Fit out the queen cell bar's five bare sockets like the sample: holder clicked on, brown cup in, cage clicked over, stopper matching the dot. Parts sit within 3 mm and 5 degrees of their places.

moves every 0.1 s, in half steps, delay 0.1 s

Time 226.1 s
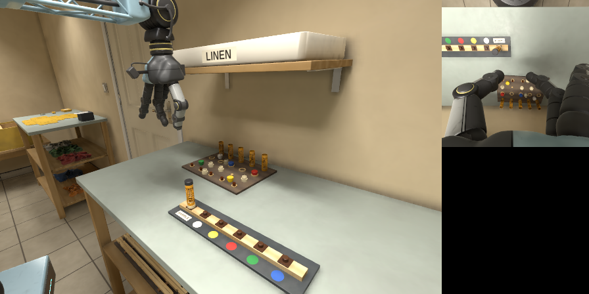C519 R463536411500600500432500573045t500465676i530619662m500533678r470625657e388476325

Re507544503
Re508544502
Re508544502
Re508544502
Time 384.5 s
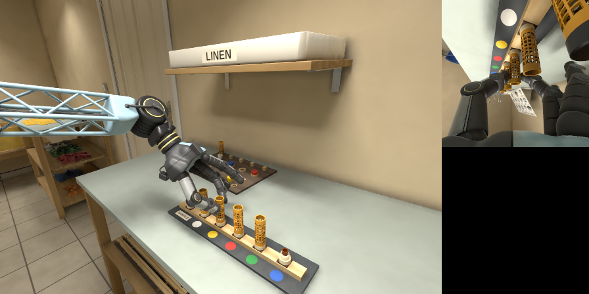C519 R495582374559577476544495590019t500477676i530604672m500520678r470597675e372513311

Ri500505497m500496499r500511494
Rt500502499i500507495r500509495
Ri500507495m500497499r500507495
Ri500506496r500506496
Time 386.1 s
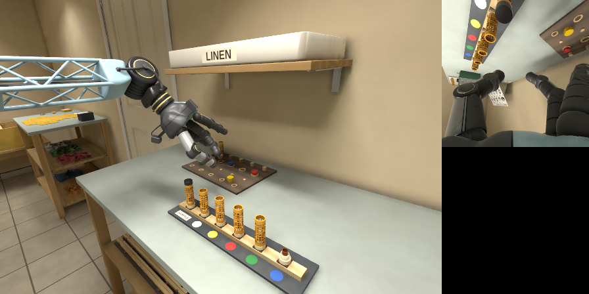C519 R492560402564576496512495599046t500464676i530618663m500534678r470624658e375513316

R487526604500464500500i500508493
R486528607500464500500r500501499
R486526607502464499500r500504496
R486526607503466501500
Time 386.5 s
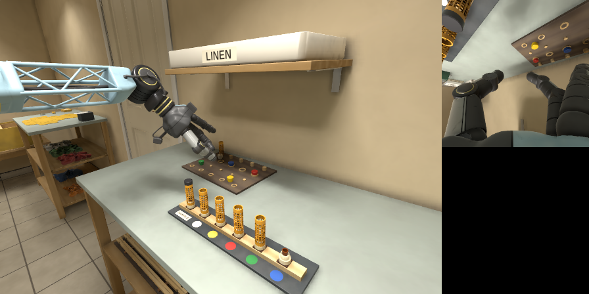C519 R489565424563577512487495599047t500464676i530621661m500534678r470622660e380513322

R488526606503466501500i500505496
R491528606503464501500
R493526607502464499500i500502498r500503498
R498524606502464499500
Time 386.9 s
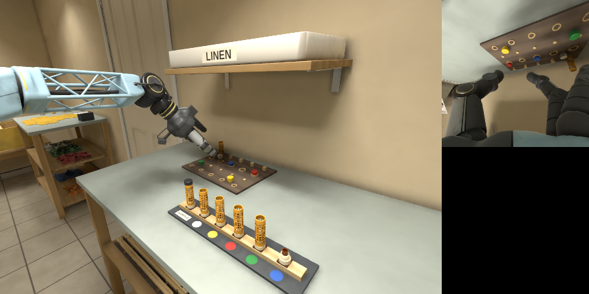C519 R487570446558577527464495593047t500464676i530625657m500534678r470622659e386514331

R505524609502464499500
R510520606502464499500
R515520607502464499500
R520516607503464501500
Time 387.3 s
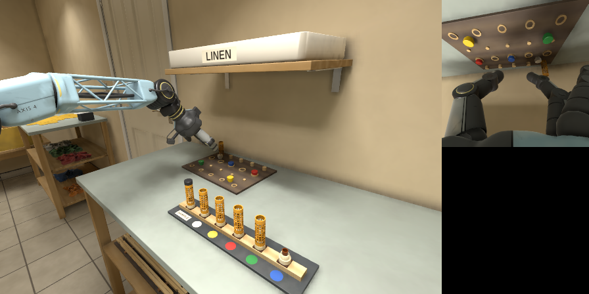C519 R487574468550577540443495582047t500464676i530624657m500534678r470624657e394517343

R527516607503466501500e559532572
R530514607502466499500e564538573
R530514605502468499500e568542571
R533512591503474501500
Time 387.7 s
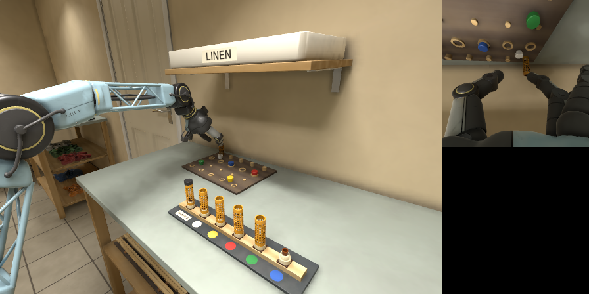C519 R493577493538577551423495564047t500464676i530624657m500534678r470625657e407525358

R528510575503482501500
R521508558
R514506539502496499500
R509502521
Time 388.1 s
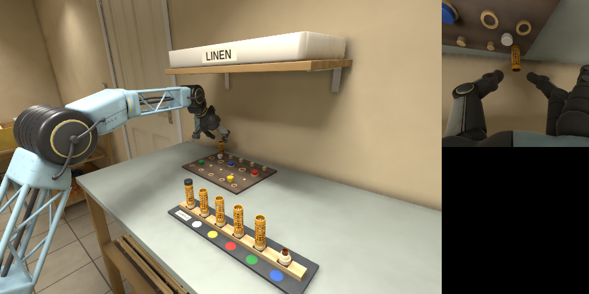C519 R497579504533577554419494558047t500464676i530624657m500534678r470625657e416532368

R504500509
hold
R501502502
hold
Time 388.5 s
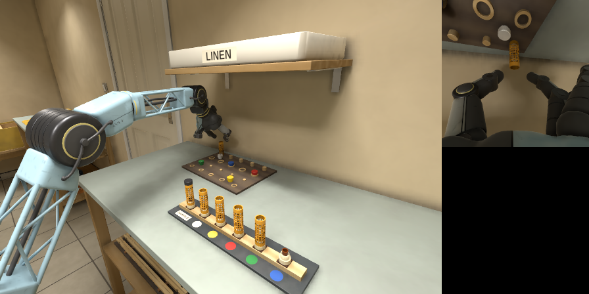C519 R498579506533577555418494557047t500464676i530624657m500534678r470625657e417533369

hold
R500518500t500503500m500496500
R502534499t500505500m500495500
R502544499m500495500
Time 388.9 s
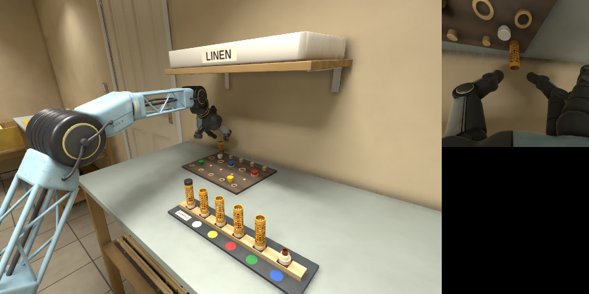C519 R498581507533577555418494557045t500465676i530624657m500533678r470625657e417533369

R501536497t500505500m500495500
R499524498t500505500m500495500
R502514499t500505500m500495500
Rt500505500m500495500
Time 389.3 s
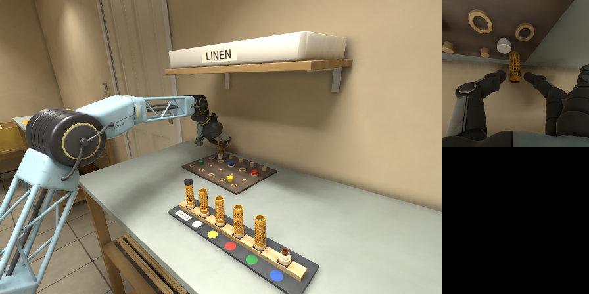C519 R498588506533577555418494557033t500470676i530624657m500526678r470625657e417533368

R500502500t500505500m500495500
Rt500505500m500495500
Rt500505500m500495500
Rt500505500m500495500
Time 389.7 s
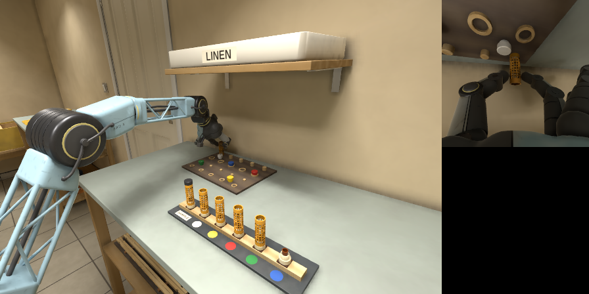C519 R498589506533577555418494557021t500476676i530624657m500521678r470625657e417533369

Rt500506498i500499501m500490496r500499501
Rt500519492i500495504m500470485r500494505
R500490500t500531484i500493506m500453471r500493506
R502474499t500534481i500492506m500450467r500492506
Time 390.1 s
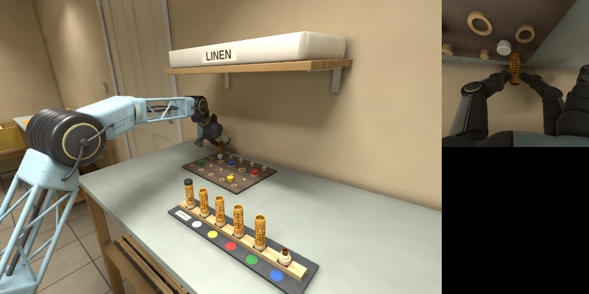C519 R498588506533577555418494557017t500478675i530622660m500518677r470622659e417533369

R504460488500502500500t500534481i500492506m500450467r500492506
R508458468500504500500t500533482i500492506r500492506
R514464441500508500500i500492505m500449467r500492505
R521472415500516500500i500492505r500492505
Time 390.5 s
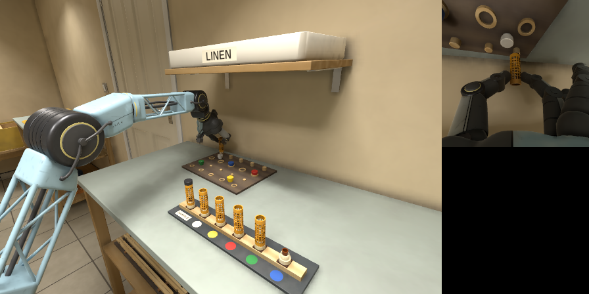C519 R499581501535577554420494559016t500480674i530611668m500519677r470611668e415530365

R524482398500522500500i500492505r500492505
R524486391500524500500i500492505r500492505
R525490388500526500500i500492505r500492505
R526488390498526501500i500494503r500493504
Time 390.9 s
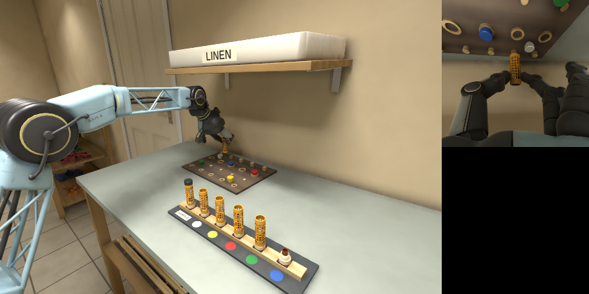C519 R504578482542576549429494570016t500480674i530602673m500519677r470602673e407523352

R524488391498526501500
R526486390498526501500
R524484391498526501500i500497501
R524482394498526501500
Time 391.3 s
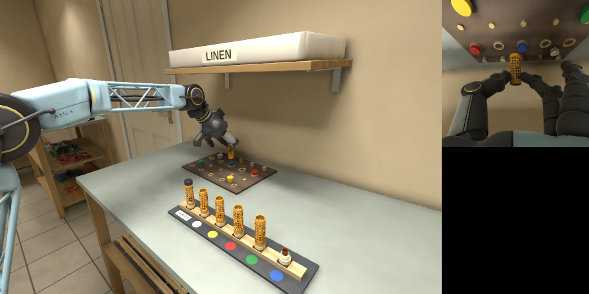C519 R509575460550576541442494581016t500480674i530597675m500519677r470597676e399518342

R523482392498526501500
R523482392497526499500
R524482391497528499500
R523482392498528501500
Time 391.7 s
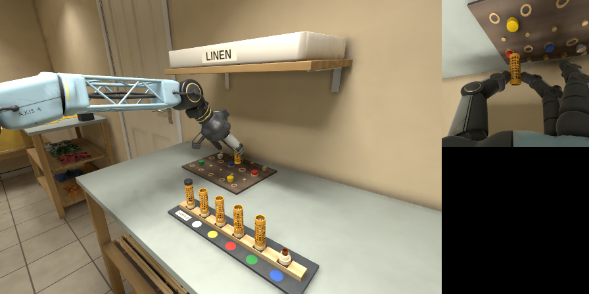C519 R514572438556576531458494590016t500480674i530595676m500519677r470597676e393516333

R522482390500526500500
R523484392500526500500
R522488390498526501500
R522490390498526501500
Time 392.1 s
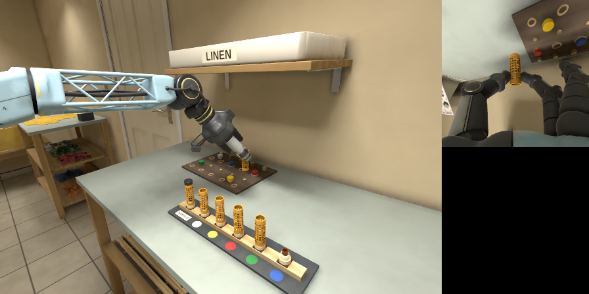C519 R519568415561576521475494597016t500480674i530595676m500519677r470597676e387514326

R519492390498526501500
R519496390498526501500
R517500391500526500500
R516504389499526498500
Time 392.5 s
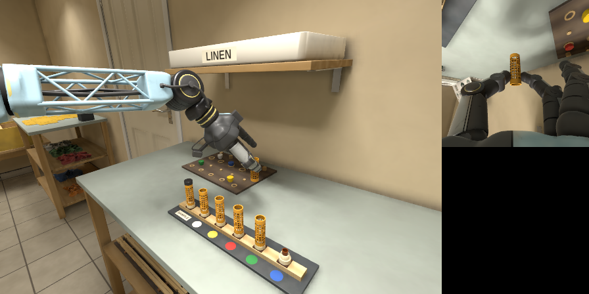C519 R522567393563577510492494600016t500480674i530595676m500519677r470597676e383513320

R516508389497526499500
R515512392498526501500
R516514389500520500500
R512518387500512500500
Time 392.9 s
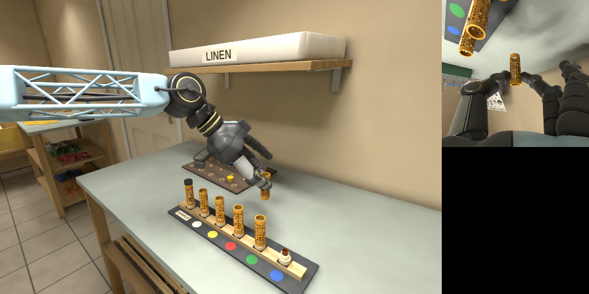C519 R526569370564577498510494599016t500480674i530595676m500519677r470597676e379513316

R513520391498506501500
R511522400
R509520418
R504516437
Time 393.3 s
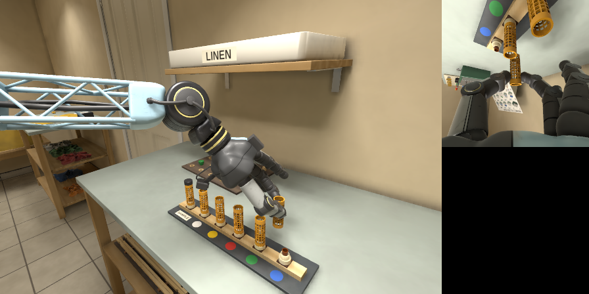C519 R528573349564577496514494599016t500480674i530595676m500519677r470597676e375513312

R504510459
R502508477
R501504490
hold
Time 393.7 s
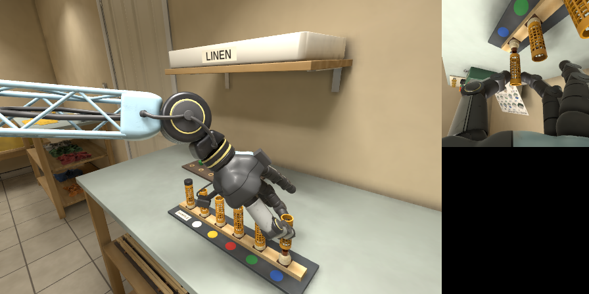C519 R528575341564577496514494599016t500480674i530595676m500519677r470597676e374513311

hold
hold
R501508502
R501516504
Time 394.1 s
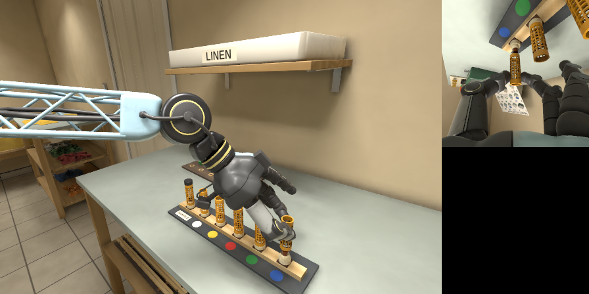C519 R529576341564577495514494599016t500480674i530595676m500519677r470597676e374513312

R501516504
R501512502
R500516500
R500522500
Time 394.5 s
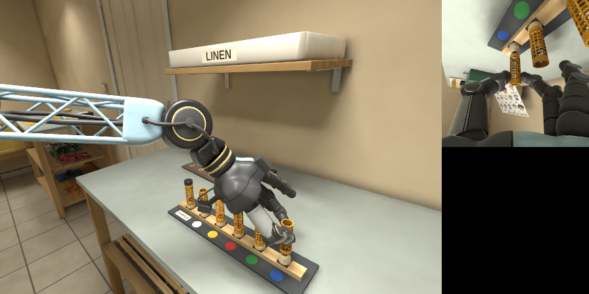C519 R529579342564577495514495599016t500480674i530595676m500519677r470597676e375513312

R500522500
R500520500
R502520499
R502520499
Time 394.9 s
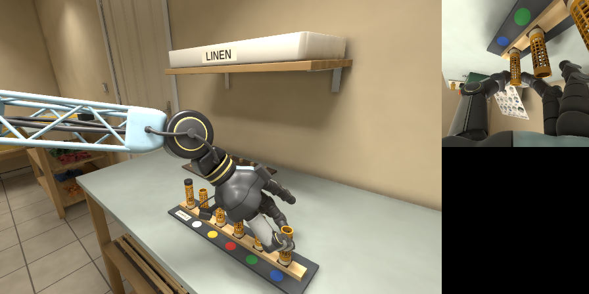C519 R529583342564577495514494599015t500480674i530595676m500519677r470597676e375513312

R504526499500500500500
R504528499
R506528501
R506528501
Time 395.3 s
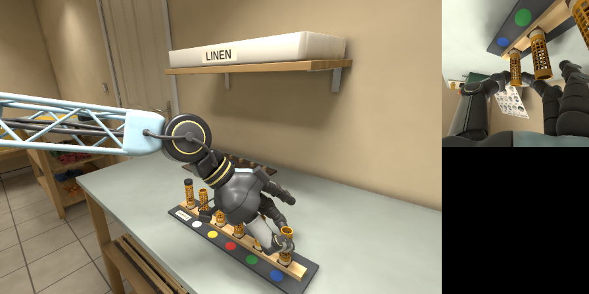C519 R529583342565576496514494599015t500480674i530595676m500519677r470597676e375513312

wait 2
R503514501t500528487i500498501m500454474r500498500
R501502502t500523491i500495502m500461480r500497501
R501500502t500518493i500493503m500468485r500494502
Rt500513495i500493503m500476490r500492503
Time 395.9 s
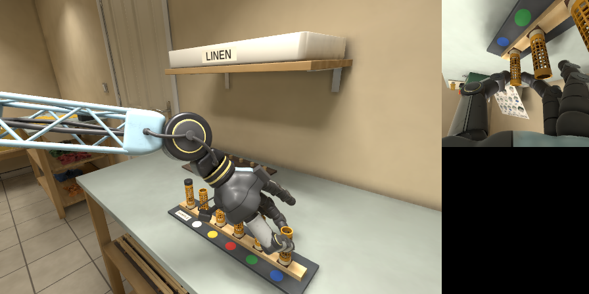C519 R529583342564577495514494599016t500479674i530591678m500519677r470594677e375513312

R502500499t500508498i500495502m500485495
R502498499t500505499i500499500m500490497r500498501
R502496499t500504499i500504498m500493498r500503499
R502494499t500503499i500509496m500494498r500508497
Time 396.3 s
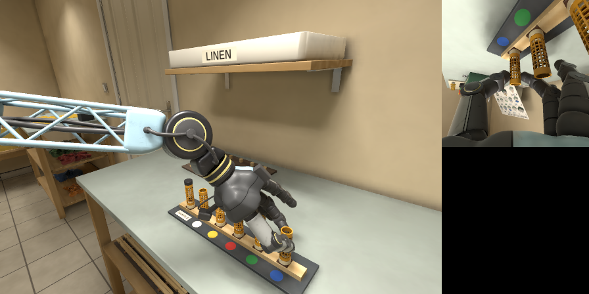C519 R529583342564577495514495599018t500478675i530588679m500519678r470589679e375513312

Ri500512495m500495498r500511495
Rt500502500i500513494m500496499r500513494
Ri500512494r500512494
Ri500511494m500496499r500511494
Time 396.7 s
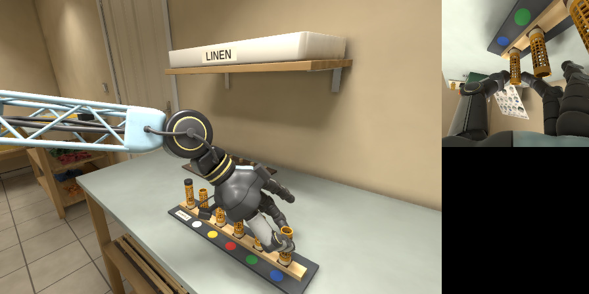C519 R529582342564577495514495599020t500477676i530603672m500520678r470603672e375513312

Ri500509494r500509494
Rt500502499i500507495m500497499r500507495
Ri500506496r500506496
R502488499t500501500i500501500m500498500r500501500
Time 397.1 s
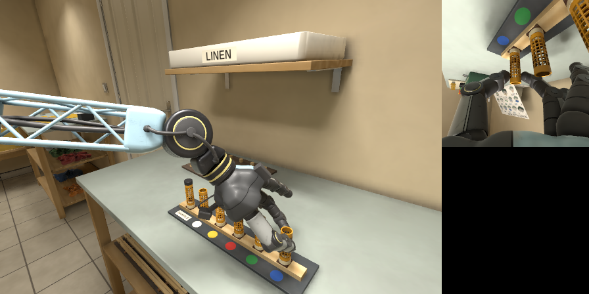C519 R529582342564577495514495599020t500477676i530612666m500521679r470613666e375513312

R500470500t500500501i500497503m500499500r500496503
R499444503t500499500i500495503m500501500
R497420509500498500500
R493412526500494500500t500498500i500500499m500502500r500501499
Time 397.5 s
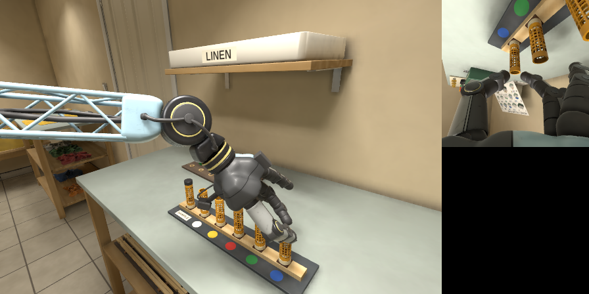C519 R529572342564577496513494599021t500477676i530609669m500521679r470609669e374513312

R488418551499488503500t500495500i500509494m500505500r500508494
R483440576499484503500t500492500i500511492m500508500r500512491
R477468594499482503500t500489500i500511492m500510500r500511491
R473492606499480503500t500490500i500508494m500510500r500508494
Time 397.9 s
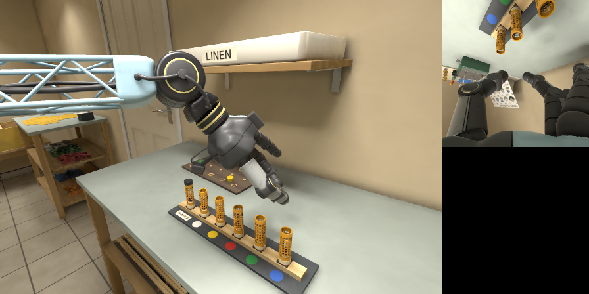C519 R525559356563578502504495600036t500470676i530619662m500528679r470619661e375513312

R474508610499480506500i500506496r500505496
R475518607501480504500m500503499
R475524607501480504500i500501499m500501499
R473528606499480503500r500502498
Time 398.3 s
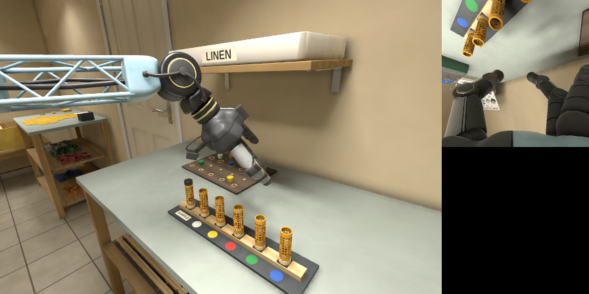C519 R519563381559580511488496599048t500463676i530623658m500535678r470622659e378513315

R476528606499480503500
R475530605499480503500i500502498
R476532606501478504500
R476532606499478506500
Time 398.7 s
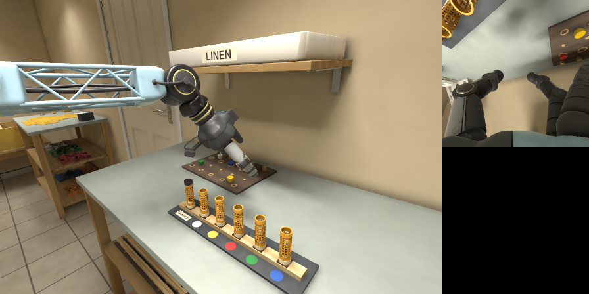C519 R515568400556581517476496597049t500463676i530623659m500535678r470623659e382513321

R478528605499480503500
R478528605499480503500
R476528606499480503500
R479528607499480503500
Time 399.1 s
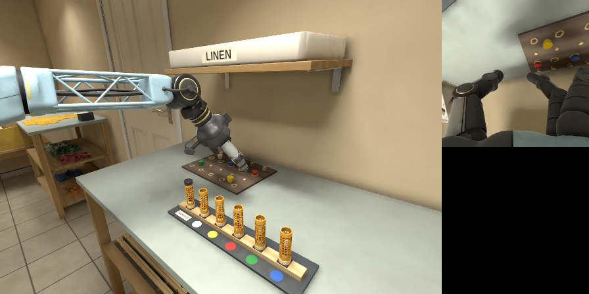C519 R510574421551583523463497593049t500463676i530623659m500535678r470623659e389514328

R477528608499480503500
R479526607499478503500
R479524607498478504500e532514556
R482524607498480504500
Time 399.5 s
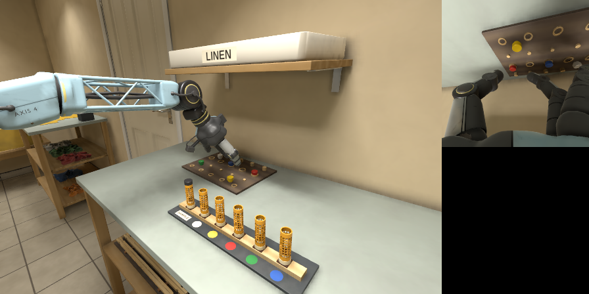C519 R506579443546584529450497587049t500463676i530623659m500535678r470623659e396517338

R478522610499480503500
R480522609498480501500
R480520609498480501500
R480520609498480501500
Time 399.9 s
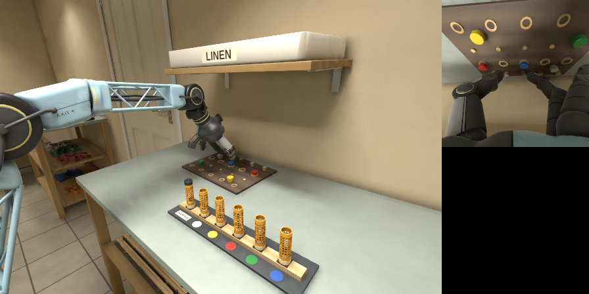C519 R502583465540586533439498579049t500463676i530623659m500535678r470623659e403522351

R480520609499480503500
R480520604499482503500
R482522597498486501500
R487520578500490500500
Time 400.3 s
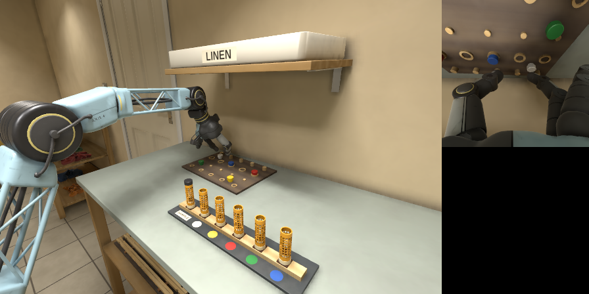C519 R498588486534587536430498571049t500463676i530623659m500535678r470623659e411529365

R491520559
R494516535
R496510519
R499506506
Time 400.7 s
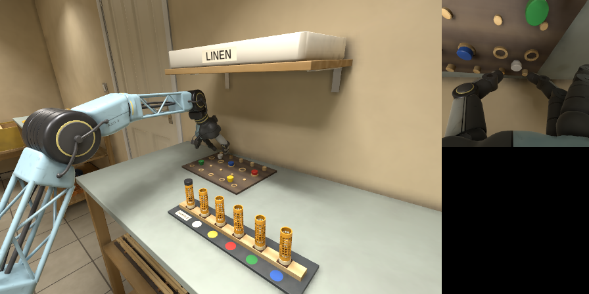C519 R496591495533587537428498570049t500463676i530623659m500535678r470623659e413533371

hold
hold
hold
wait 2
R500512500t500504500i500502498m500497500r500502498
